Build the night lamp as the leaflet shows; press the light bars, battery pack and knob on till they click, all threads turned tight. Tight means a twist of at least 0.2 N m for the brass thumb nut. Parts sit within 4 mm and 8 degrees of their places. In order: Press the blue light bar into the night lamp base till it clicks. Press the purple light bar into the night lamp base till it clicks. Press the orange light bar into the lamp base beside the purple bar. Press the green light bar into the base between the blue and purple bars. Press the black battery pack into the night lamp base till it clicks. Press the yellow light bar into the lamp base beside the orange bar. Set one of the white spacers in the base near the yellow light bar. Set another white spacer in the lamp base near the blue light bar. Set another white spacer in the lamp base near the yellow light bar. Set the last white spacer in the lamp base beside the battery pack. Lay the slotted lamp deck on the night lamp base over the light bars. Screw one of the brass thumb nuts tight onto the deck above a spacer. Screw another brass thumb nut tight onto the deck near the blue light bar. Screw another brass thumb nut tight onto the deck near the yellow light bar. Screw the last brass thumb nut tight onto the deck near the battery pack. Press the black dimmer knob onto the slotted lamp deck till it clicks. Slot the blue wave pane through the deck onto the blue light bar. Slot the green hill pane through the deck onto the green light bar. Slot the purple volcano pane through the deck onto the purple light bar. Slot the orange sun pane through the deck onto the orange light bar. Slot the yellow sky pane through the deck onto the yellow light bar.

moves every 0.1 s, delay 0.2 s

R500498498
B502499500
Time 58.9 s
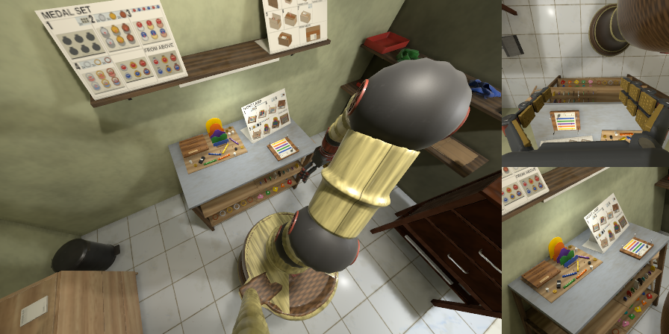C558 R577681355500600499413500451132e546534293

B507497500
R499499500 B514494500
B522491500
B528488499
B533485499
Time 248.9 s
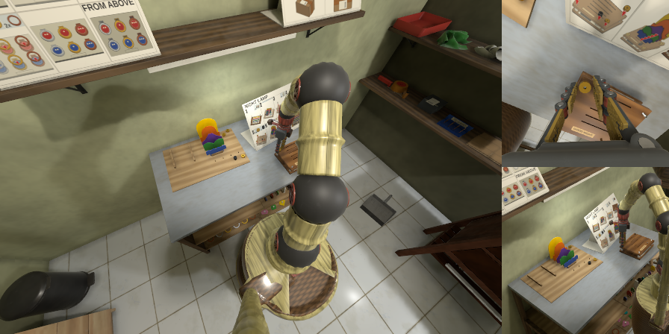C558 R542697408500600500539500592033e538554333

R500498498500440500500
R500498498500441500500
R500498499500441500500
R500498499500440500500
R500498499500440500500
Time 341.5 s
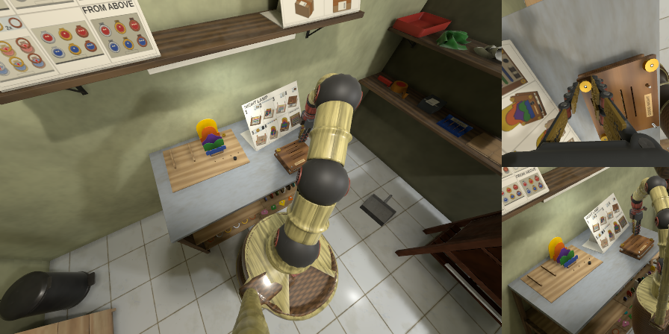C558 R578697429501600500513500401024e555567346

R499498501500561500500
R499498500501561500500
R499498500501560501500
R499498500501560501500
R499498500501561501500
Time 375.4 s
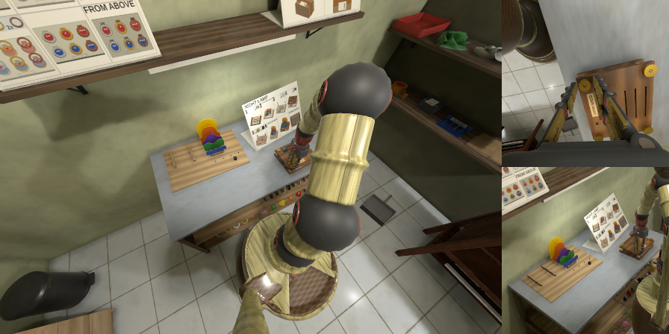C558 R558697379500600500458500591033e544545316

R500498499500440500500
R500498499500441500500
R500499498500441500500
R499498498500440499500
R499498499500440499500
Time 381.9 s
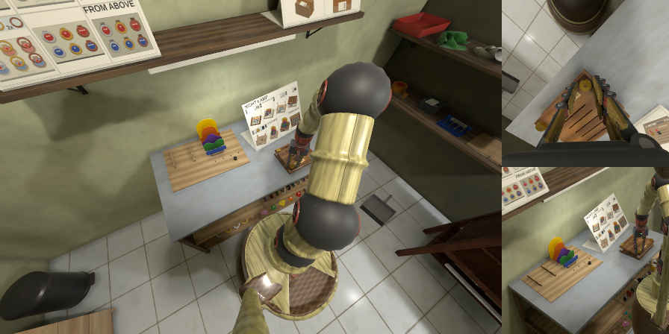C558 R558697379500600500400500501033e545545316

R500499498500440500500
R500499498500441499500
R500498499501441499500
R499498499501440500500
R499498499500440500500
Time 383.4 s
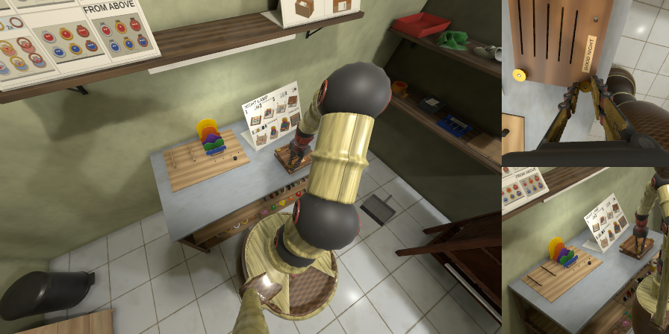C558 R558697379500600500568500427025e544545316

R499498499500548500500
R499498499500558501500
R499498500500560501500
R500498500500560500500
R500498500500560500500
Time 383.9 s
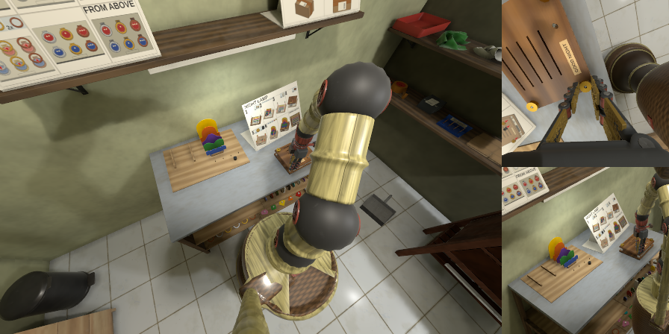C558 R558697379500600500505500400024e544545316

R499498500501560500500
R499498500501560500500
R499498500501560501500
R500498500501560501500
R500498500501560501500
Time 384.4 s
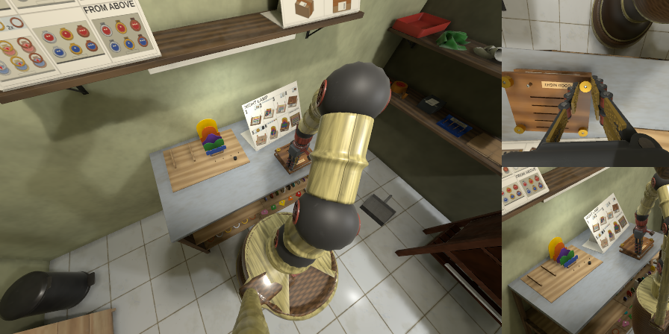C558 R558697379500600500407500462024e544545316

R500498501500560500500
R500498501500560500500
R500498501501560500500
R500498501502560500500
R500498501501560500500
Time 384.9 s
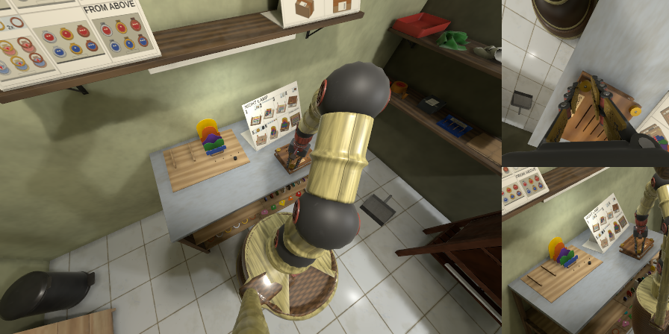C558 R558697379500600499426501567024e544545317

R500498501501560501500
R500498500501560500500
R500498500501560500500
R500498500501560500500
R500498500501560500500
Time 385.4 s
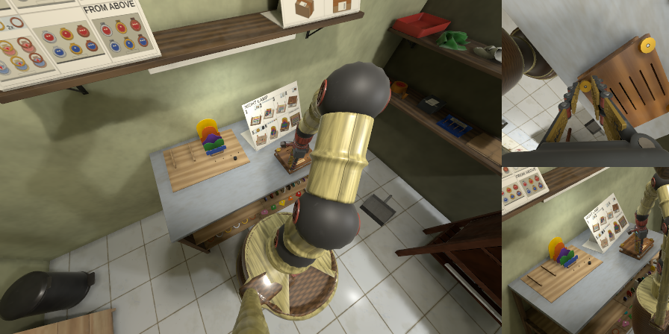C558 R558698379500600499517501599024e545545317

R500498500501556500500
R500498500501536500500
hold
hold
hold
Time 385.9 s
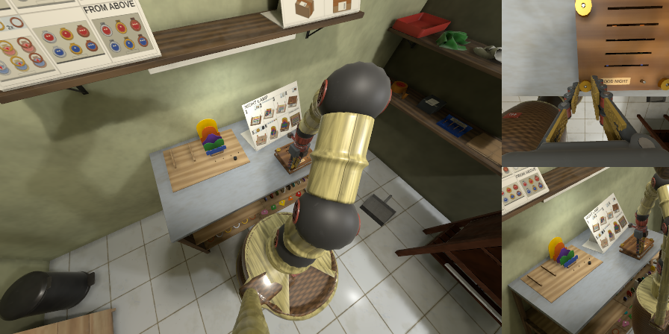C558 R558698379499600500587501550024e545545317

R500498500501500499509
hold
hold
hold
hold
R500498499
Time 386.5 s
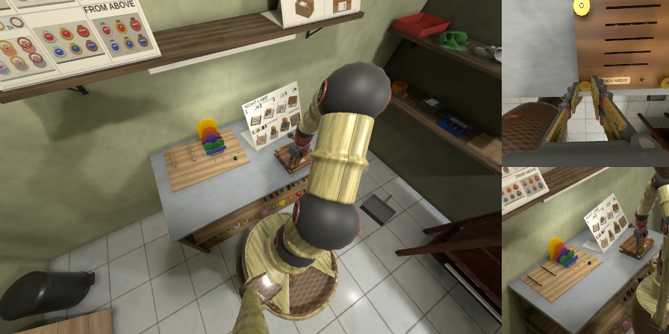C558 R558697379500600500587500549028e544545316

R500498499500486500500
R500498499500463500500
R500498498500446500500
R500499498500441500500
R500499499500441499500
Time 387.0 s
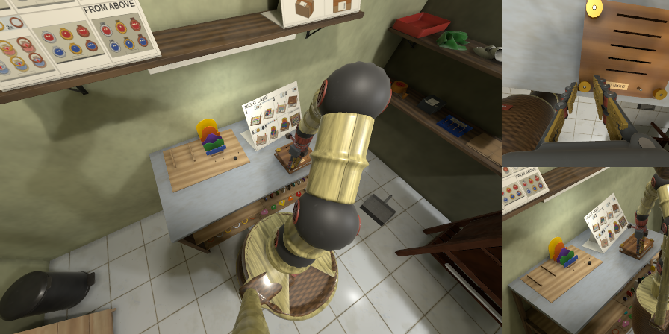C558 R558697379500600500571500570033e545545316

R500498499500440499500
R499498499500440500500
R499498498500441500500
R500499499500441500500
R500498499500440500500
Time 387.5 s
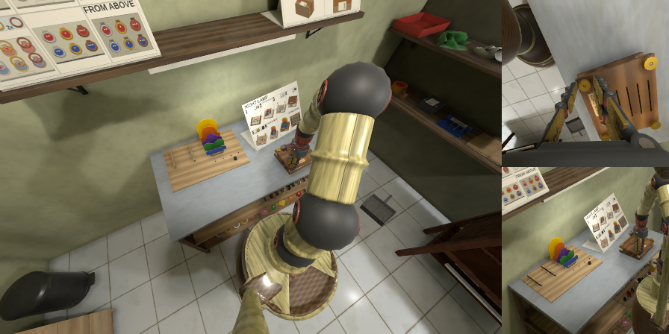C558 R558697379500600500468500595033e545545316

R500498499500440499500
R500498498500440499500
R499499498500441500500
R500499499500441500500
R500498499500440500500
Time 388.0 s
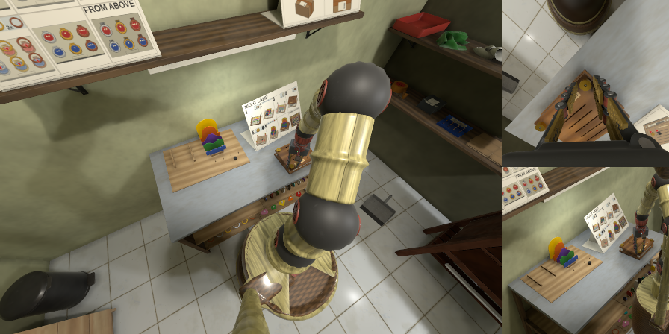C558 R558697379500600500401500512033e544545316

R500498499500440499500
R499498499501441499500
R499499499500441500500
R500498499500440500500
R500498499500440500500
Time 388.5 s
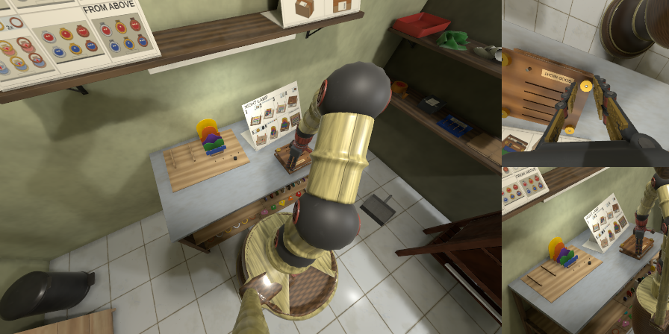C558 R558697379500600500446500416033e544545316

R500498498500441500500
R499499498501441499500
R499499499501454499467
R499498499500477500500
hold
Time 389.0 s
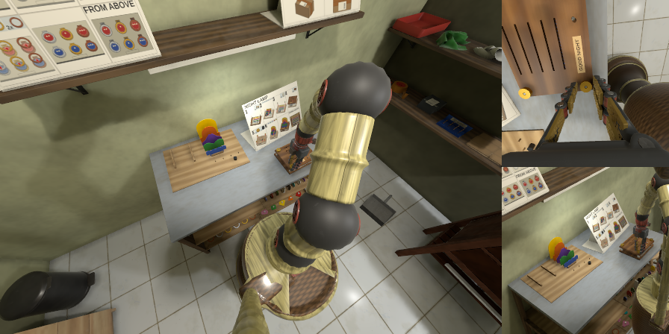C558 R558698379500600500560500420033e544545316

hold
hold
hold
hold
hold
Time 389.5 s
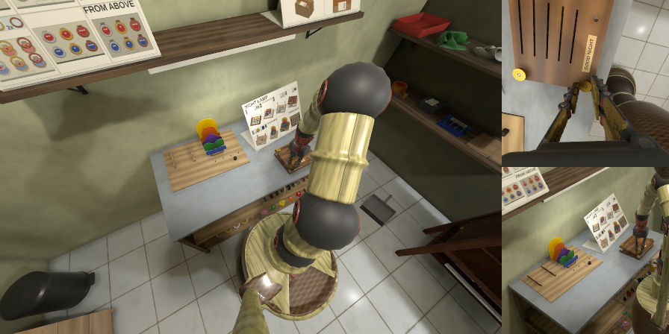C558 R558697379500600500568500427024e544545316

hold
hold
R500498499500514500500
R500498499500538500500
R500498499500554500500
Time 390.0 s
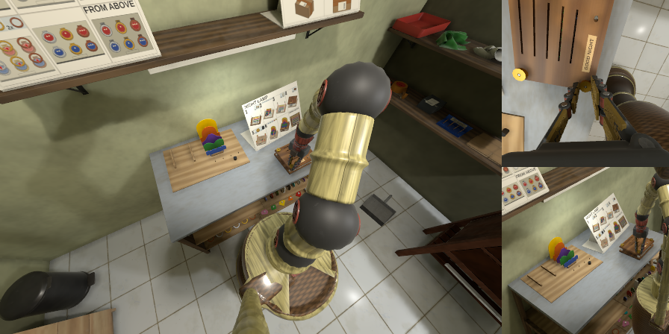C558 R558697379500600500568500427024e544545317

R499498500500559500500
R499498500500560500500
R499498500501560500500
R499498500501560500500
R499498500501560501500
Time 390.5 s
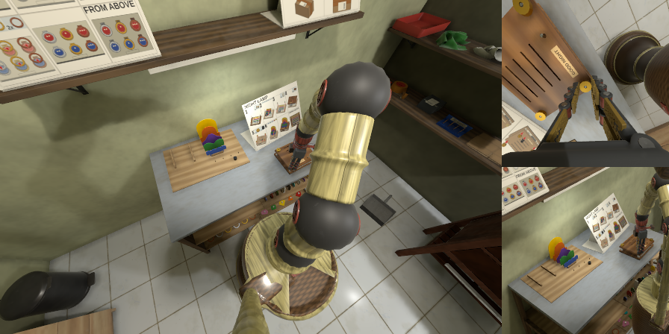C558 R558697379500600500483500402023e544545317

R499498500501560501500
R499498501501560501500
R500498501501559501500
R500498501501559500500
R500498501501560500500
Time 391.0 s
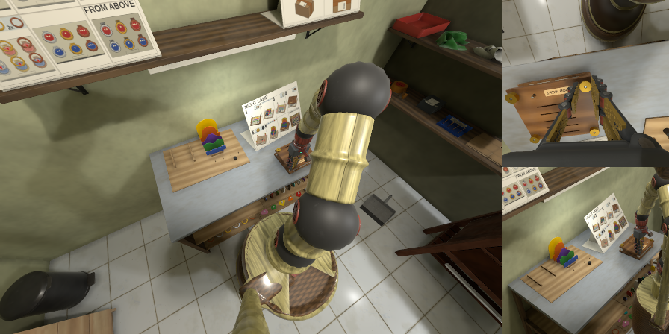C558 R558698379500600500404500473023e544545317

R500498501501560501500
R500498501501560500500
R500498501501560500500
R501498501501560500500
R501498501501560500500
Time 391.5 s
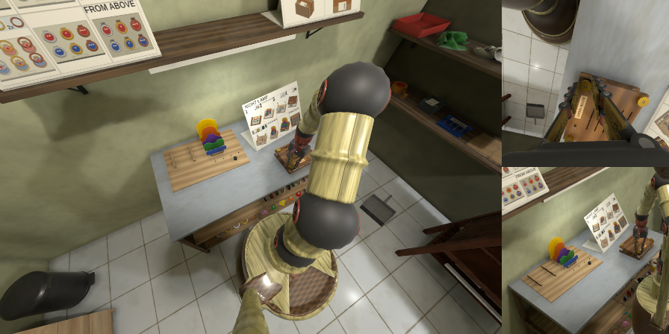C558 R558698379500600499434501575023e545545317

R501498501501560500500
R501498501501560500500
R501498500501560500500
R501498500501560500500
R501498500501547500500
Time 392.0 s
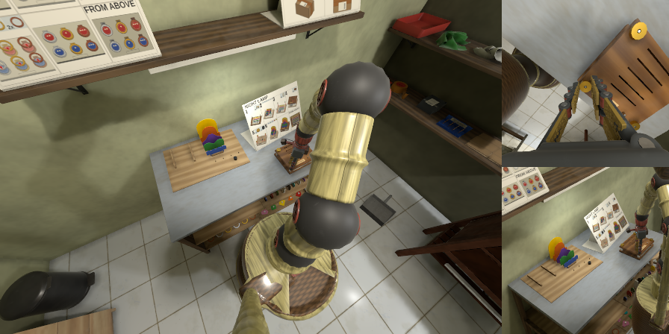C558 R558698379500600499539501592023e545545317

R501498500501523499500
hold
hold
hold
R501498500501514500500
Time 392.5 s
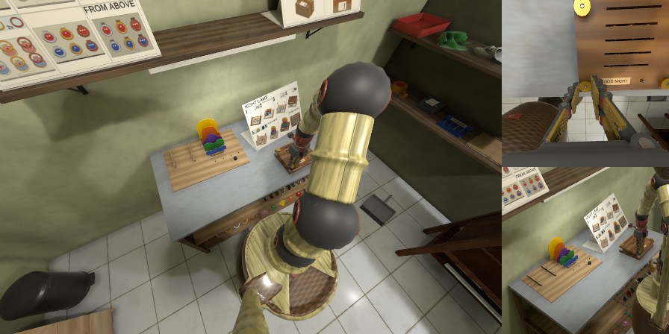C558 R558698379500600500587501550023e545545317

R501498500500525500500
R501498500500519499500
hold
hold
R501498499501501500500
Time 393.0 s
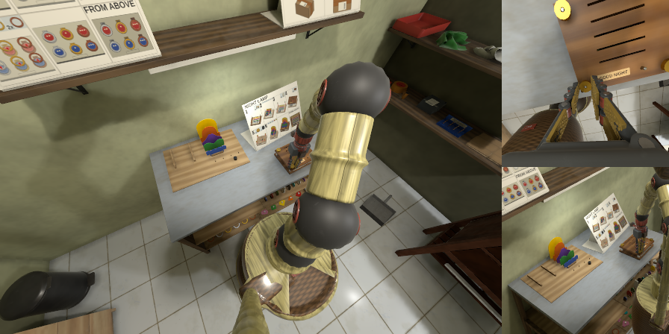C558 R558698379500600499596500528023e545545317

hold
hold
R501498500500500500510
R501498500500500500509
hold
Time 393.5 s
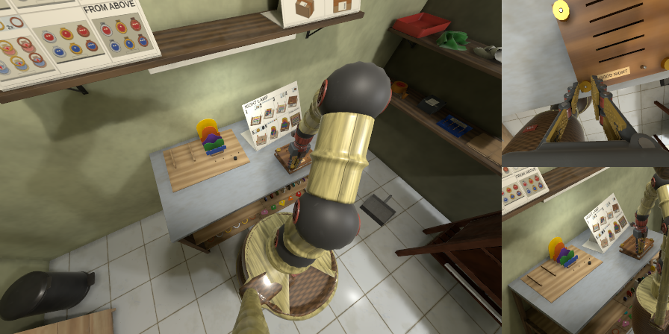C558 R558698379500600500596501527023e545545316

hold
hold
R500499498
R499499498500497499500
R499498498501481499500
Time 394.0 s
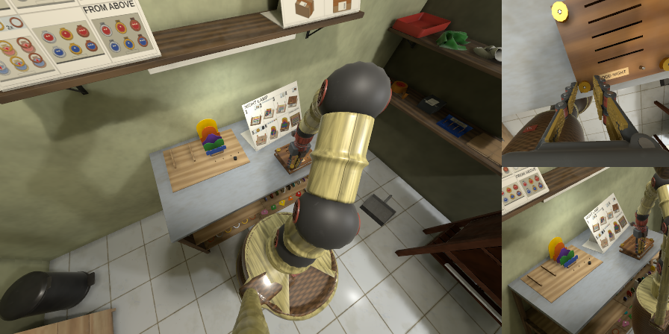C558 R558698379499600500596501527033e545545317

R499498498501464500500
R500498498500456500500
R500499499500458500467
R500499500500474500500
R500498499500491500500
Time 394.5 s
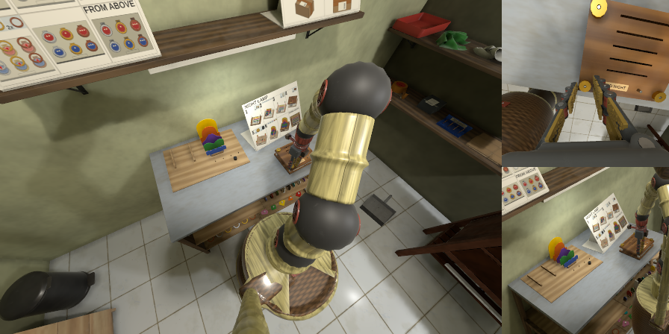C558 R558698379500600500569500572033e545545316

hold
R500498499
hold
hold
hold
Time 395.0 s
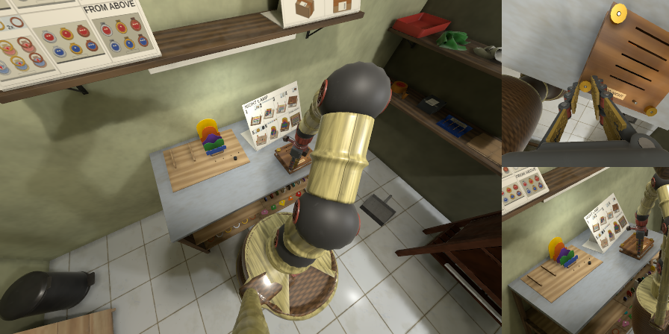C558 R558698379500600500558500582024e545545317

R500498500500504499500
R500498500500524500500
R500498500501543500500
R501498500501534500500
hold
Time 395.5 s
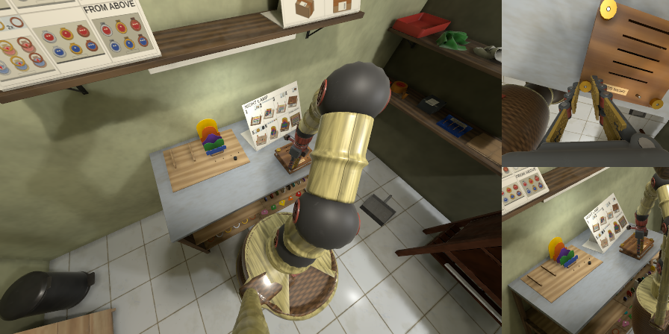C558 R558698379499600499574501567024e545546317

hold
hold
R501498499500515499500
R501498499500527499500
R500498500501521500500
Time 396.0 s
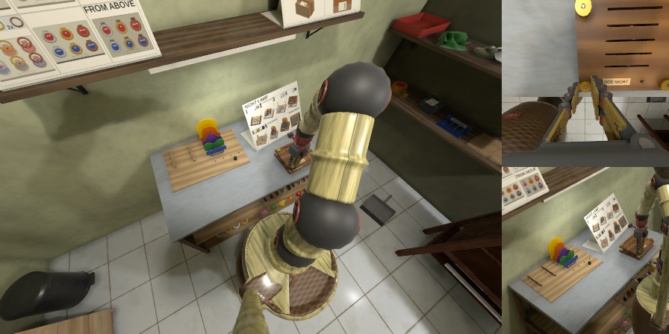C558 R558698379499600500587501549024e545545317

hold
hold
R500498500500515500500
R500498500500528500500
R501498499500526499500
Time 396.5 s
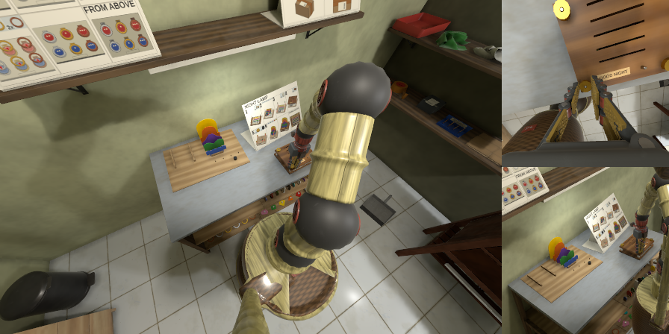C558 R558698379499600500597501526024e545545317

R501498498501518499510
R500498499501509500509
hold
hold
hold
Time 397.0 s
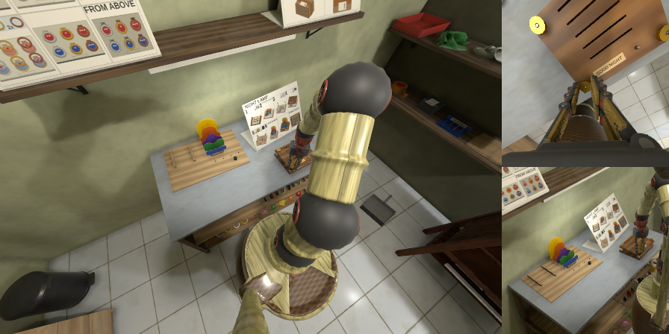C558 R558698379499600500600501493023e545545317

hold
R500497498
R499490498
R496484500
R481484504500496500500
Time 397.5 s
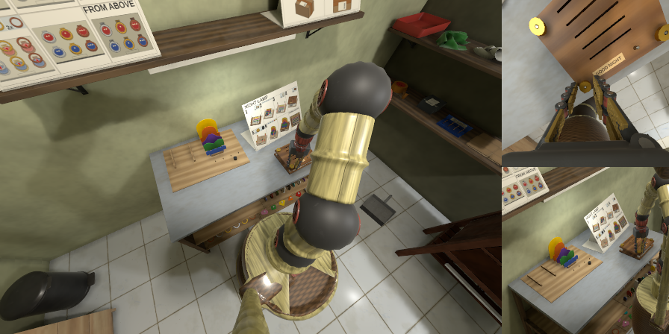C558 R558697379500600500600500493033e545545316

R465489508500490500500
R455493511500478499500
R451496512500466500500
R454497511500459501500
R458498509500456501500
